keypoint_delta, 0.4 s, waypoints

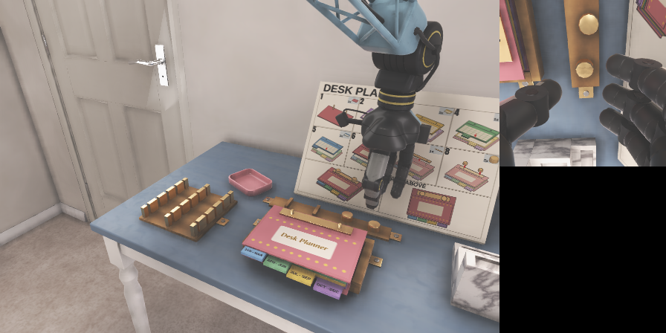R 257 346 558, 0 100 0, 58 0 82, 39, tips 0 -33 176, 30 30 178, 0 30 178, -30 30 178. Base. Camera 450, -1 46 89, 100 2 0

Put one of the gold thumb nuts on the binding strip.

R506574500500500496503499505t500501500i500500500m500500500r500500500 B500500500
